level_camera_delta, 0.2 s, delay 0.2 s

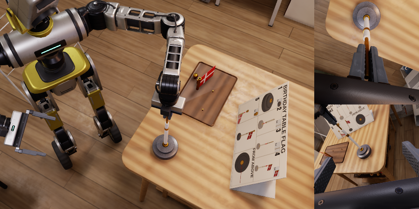R -358 1026 464, 91 40 -6, -19 30 -93, 110. L 45 1115 589, 0 100 0, 95 0 -31, 7. Camera 1434, 1 87 50, 100 -1 0

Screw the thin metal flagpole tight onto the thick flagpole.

R500500500500500500500 L500500500500544500493
